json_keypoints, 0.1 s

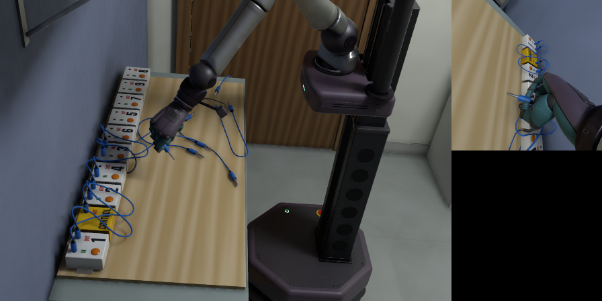R 578 352 126, 29 -16 -94, 49 87 0, 2, tips 18 34 106, 19 57 108, 7 45 63, -10 43 56, -22 42 50. Base. Camera 455 1613 1111, -4 -79 -61, -100 -1 7
{"arm": {"points": [543.8, 371.2, 239.7, 573.0, 342.4, 126.4, 583.9, 361.6, 126.5], "thumb": [17.7, 33.9, 106.1], "index": [18.7, 57.2, 108.1], "middle": [6.5, 44.8, 62.7], "ring": [-10.0, 43.3, 55.6], "little": [-22.0, 41.9, 50.5]}, "base": [0.0, 0.0, 0.000]}

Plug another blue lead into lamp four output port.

{"arm": {"points": [561.9, 372.5, 246.8, 621.6, 344.4, 146.0, 627.3, 363.5, 146.0], "thumb": [18.1, 39.6, 103.2], "index": [19.8, 50.7, 105.0], "middle": [6.5, 44.9, 62.6], "ring": [-10.1, 43.6, 55.5], "little": [-21.4, 41.5, 50.8]}, "base": [0.0, 0.1, 0.000]}
